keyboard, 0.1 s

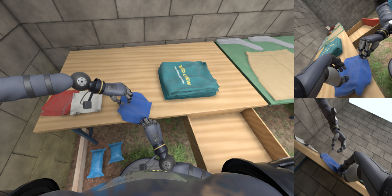R -21 561 241, -38 47 80, -20 -88 42, 0, tips 15 37 125, 23 48 125, 6 49 126, -10 40 60, -21 40 55. L -113 486 317, 21 98 5, -95 21 -21, 19, tips 16 -30 125, 21 -63 125, 4 -63 126, -13 -64 122, -28 -66 109. Base. Head -5 55. Camera 1369, 0 82 58, 100 0 0

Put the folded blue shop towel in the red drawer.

R> s2 k1 ring 0 0 -1 little 0 1 -1
